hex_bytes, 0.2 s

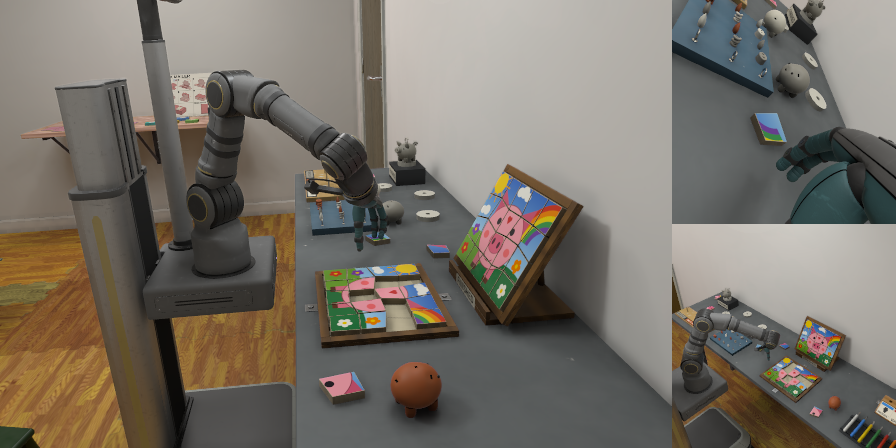R 47 373 956, -1 100 0, 53 1 85, 60, tips 13 3 105, 20 76 105, 5 76 105. Base. Camera 420, -2 33 94, 100 5 0

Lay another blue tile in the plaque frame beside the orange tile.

8499567FB80B8004E23FA800800800800800800800800800800800800
